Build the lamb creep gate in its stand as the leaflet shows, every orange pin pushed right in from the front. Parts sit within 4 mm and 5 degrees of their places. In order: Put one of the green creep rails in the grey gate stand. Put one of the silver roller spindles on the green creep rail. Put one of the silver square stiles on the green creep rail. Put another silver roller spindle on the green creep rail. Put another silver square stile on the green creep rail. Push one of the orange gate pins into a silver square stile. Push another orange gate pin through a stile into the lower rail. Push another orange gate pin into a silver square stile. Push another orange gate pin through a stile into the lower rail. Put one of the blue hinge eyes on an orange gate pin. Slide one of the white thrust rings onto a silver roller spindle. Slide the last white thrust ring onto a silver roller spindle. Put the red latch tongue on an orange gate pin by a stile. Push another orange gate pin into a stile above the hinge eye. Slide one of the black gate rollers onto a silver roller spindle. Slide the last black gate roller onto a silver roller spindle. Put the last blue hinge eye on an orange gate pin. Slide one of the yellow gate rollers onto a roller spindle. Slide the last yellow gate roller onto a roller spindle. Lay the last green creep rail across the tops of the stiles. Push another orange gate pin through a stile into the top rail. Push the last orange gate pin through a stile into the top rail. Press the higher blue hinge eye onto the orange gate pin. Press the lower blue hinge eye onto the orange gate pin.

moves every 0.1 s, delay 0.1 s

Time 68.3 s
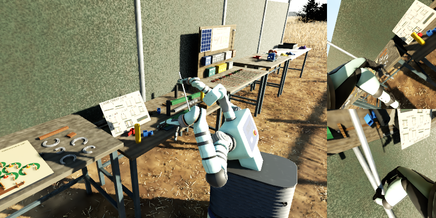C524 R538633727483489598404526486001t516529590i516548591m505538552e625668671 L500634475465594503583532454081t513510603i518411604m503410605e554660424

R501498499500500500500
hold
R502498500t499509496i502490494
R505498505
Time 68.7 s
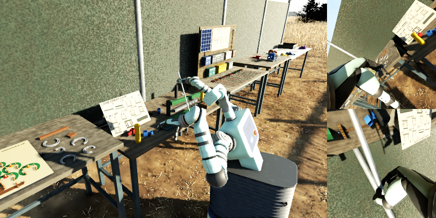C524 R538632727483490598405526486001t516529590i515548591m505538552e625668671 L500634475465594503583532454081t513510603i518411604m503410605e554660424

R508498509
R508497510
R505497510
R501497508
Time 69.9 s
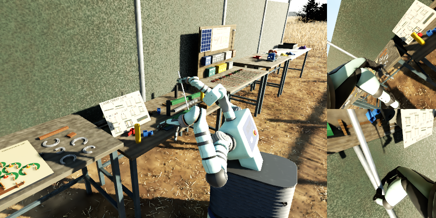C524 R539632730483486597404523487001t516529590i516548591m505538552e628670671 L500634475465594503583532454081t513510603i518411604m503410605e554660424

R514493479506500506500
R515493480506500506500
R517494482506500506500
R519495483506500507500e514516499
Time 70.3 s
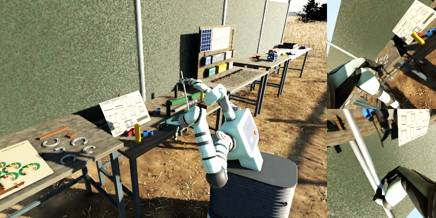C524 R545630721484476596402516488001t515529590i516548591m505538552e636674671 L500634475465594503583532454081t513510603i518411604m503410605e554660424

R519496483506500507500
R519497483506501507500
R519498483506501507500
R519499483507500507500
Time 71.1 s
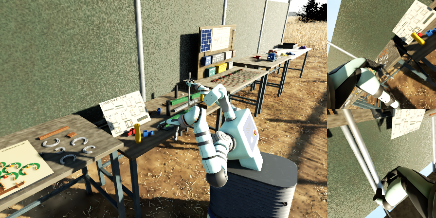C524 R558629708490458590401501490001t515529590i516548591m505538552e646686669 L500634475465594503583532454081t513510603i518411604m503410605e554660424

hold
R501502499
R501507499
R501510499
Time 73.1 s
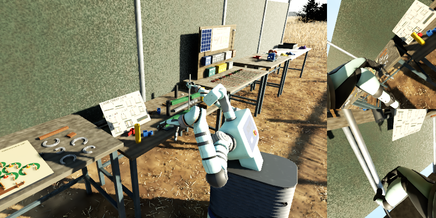C524 R558634707491458590401501490001t514529590i515548591m505538552e646691668 L500634474465594503583532454081t513510603i520412605m506411605e554660425

Rt500499500i501500500 Lt500488501i500514501m500512500
R501499500t500499500i500501500 Lt500489501i500512500m500512500
Rt500498500i500502500 Lt500491500i500511500m500512500
Rt501498500i500502500 Lt500495499i500504500m500511500
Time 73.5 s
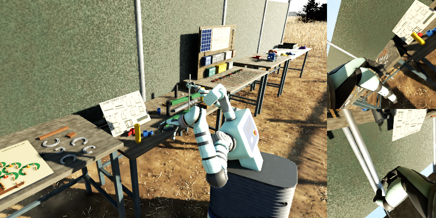C524 R558634708491458590401501490004t514527590i515550592m505538552e646691668 L500634475465594503583532454057t513497606i520429606m505426605e554660425

Rt500494501i499506500m500500502 Lt500497498i500504500m500505500
Rt500492501i499508499m500499505 Lt500493499i500503500m500504500
Rt500495501i499507500m500498506 Lt500492500i500506499m500505499
Rt500498499m500499506 Lt500499500i500501500m500502500
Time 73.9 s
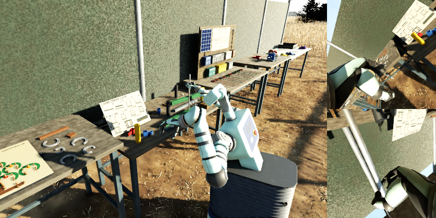C524 R558634707491458590401501490014t514520591i515558591m505536557e646691668 L500634475465594503583532454044t513490604i520434605m505433605e554660425

R501499498m500500505 Lt500498500i500501500m500501500
R502502491 Li500498500m500499500
R504506483
R505509476
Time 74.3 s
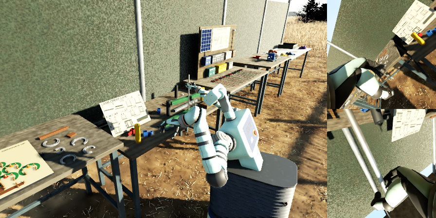C524 R559636704490458590401501490015t514521590i514559592m505536562e646693667 L500634475465594503583532454042t513488604i520434605m505434605e554660425

R507509474499500501500m500500501
R518506481494501502500
R530500490489502503500
R538497496485502503500
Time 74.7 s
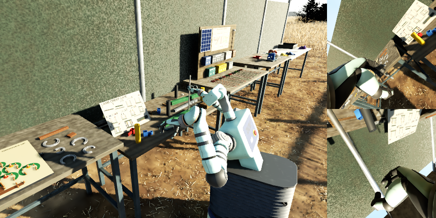C524 R566640695493466594400497491015t514521590i514559592m505536562e649698665 L500634475465594503583532454043t513488604i520433605m505433605e554660425

R543496500483503503500
R544496502483503504500
R544497502482503504500
R543498502482504503500
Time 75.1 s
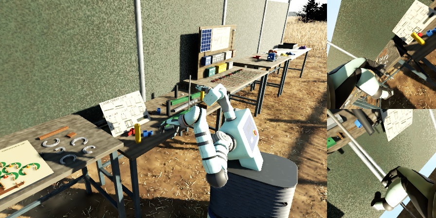C524 R585640695497491600401490496015t514521590i514559592m505536562e655698663 L500634474465594503583532454043t513488604i520433605m505433605e554660425

R543498502482504504500
R543498502482503504500
R543499502482503504500
R544499502482504504500
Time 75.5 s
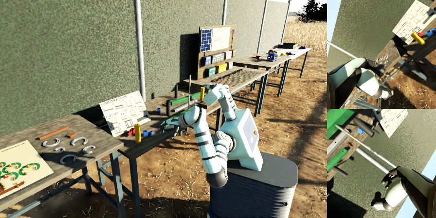C524 R604641696501517598401484504015t514521590i514559592m505536562e661697662 L500634475465594503583532454043t513488604i520433605m505433605e554660425

R544498502482504504500
R544498502482504503500
R545497502482504503500
R546496502482504504500
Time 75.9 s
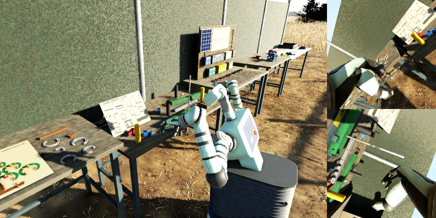C524 R623642696504543590403481514015t514521590i514559592m505536562e671691661 L500634475465594503583532454043t513488604i520433605m505433605e554660425

R545496501483503504500
R537495500486503503500e517488495
R526495500490502502500
R514497500495501501500
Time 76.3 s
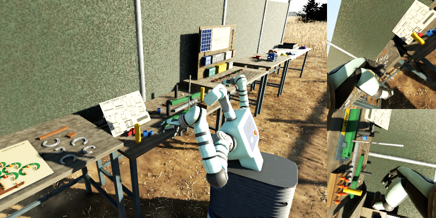C524 R639641696504561579404479521015t514521590i514559592m505536562e679686658 L500634475465594503583532454043t513488604i520433605m505433605e554660424

hold
R501498499
hold
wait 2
R501499500 L502498499
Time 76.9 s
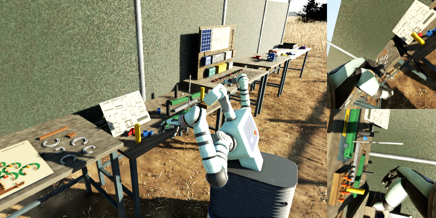C524 R640641696505562579405480522015t514521590i514559592m505536562e679686658 L500634475465594503583532454043t513488604i520433605m505433605e554660424

L502497498
R501499500
hold
hold
hold
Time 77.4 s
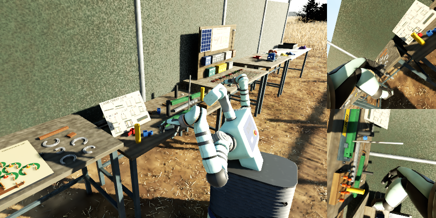C524 R640641696505562579405479522015t514521590i514559592m505536562e679686658 L500633474465594503583532454043t513488604i520433605m505433605e554659424

B503499495
B508498487
R500500501499500500500 B514497479
B519496470
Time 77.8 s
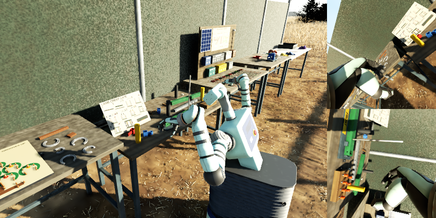C524 R644641698508562578406479526015t514521590i514559592m505536562e682686659 L496633482465594505581532451043t513488604i520433605m505433605e548659430

B524494462
B529492454
B534491447
B537490440
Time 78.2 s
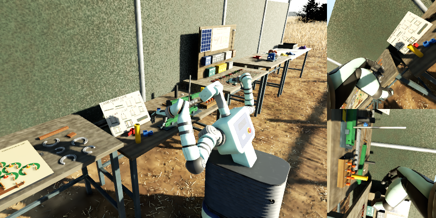C524 R660641706518562576410480538015t514521590i514559592m505536562e692686661 L483633512466594509573532440043t513488604i520433605m505433605e527659454

B540489435
L502498500 B543488430
B546487426
B548486423
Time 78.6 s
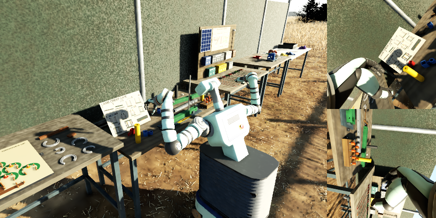C524 R685641713534562570420480557015t514521590i514559592m505536562e707686662 L471634562469594516559532426043t513488604i520433605m505433605e502659495

B549486422
B549486421
B549486420
B549486422
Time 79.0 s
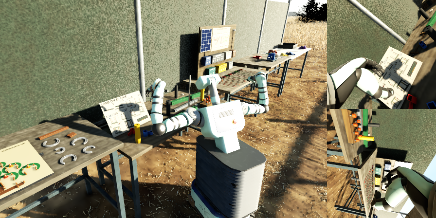C524 R716641714551562560437480575015t514521590i514559592m505536562e725686660 L471634620474594523539532414043t513488604i520433605m505433605e485659548

B547486425
B545487427
B542488431
B539489437
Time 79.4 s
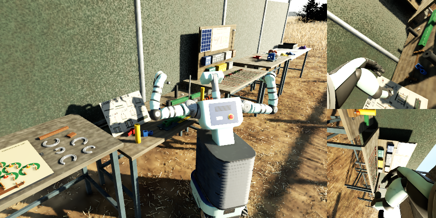C524 R744641709563562547455480587015t514521590i514559592m505536562e740686654 L484634673480594528518532407043t513488604i520433605m505433605e481659599

R500498498 B536490443
B532492449
B527493457
B522495465
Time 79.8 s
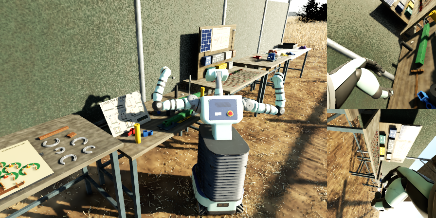C524 R762641702569562536470480593015t514521590i514559592m505536562e750686648 L500634707485594531503532405043t513488604i520433605m505433605e485659635

B517496473
B512497481
B506498490
hold
